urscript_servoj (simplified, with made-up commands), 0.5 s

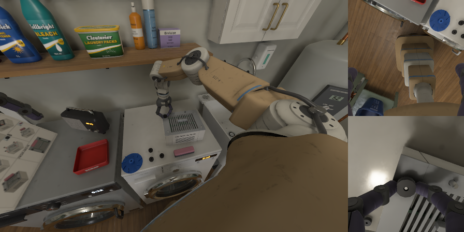R joints 95 27 -130 50 -63 27 -135, 498 -401 127, 0 0 -100, -30 -95 0, 19, tips 0 -18 146, 0 18 146. L joints 156 -10 -146 74 -32 79 -87, 398 95 486, 0 0 -100, 0 -100 0, 126, tips 0 75 146, 0 -74 147. Torso joints 625. Base. Head -45 44. Camera 75 -60 648, 51 -51 -70, -71 -71 0
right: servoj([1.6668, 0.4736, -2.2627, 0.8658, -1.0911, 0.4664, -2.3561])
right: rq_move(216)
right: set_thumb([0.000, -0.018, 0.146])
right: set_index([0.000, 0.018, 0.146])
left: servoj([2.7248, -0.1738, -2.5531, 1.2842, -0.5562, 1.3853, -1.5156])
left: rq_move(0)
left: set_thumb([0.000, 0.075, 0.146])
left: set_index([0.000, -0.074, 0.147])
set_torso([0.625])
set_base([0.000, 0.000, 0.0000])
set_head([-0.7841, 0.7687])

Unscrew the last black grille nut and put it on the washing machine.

right: servoj([1.6862, 0.4682, -2.3196, 0.8891, -1.0482, 0.5008, -2.5183])
right: rq_move(246)
right: set_thumb([0.000, -0.010, 0.143])
right: set_index([0.000, 0.007, 0.142])
set_base([0.000, 0.000, -0.0002])
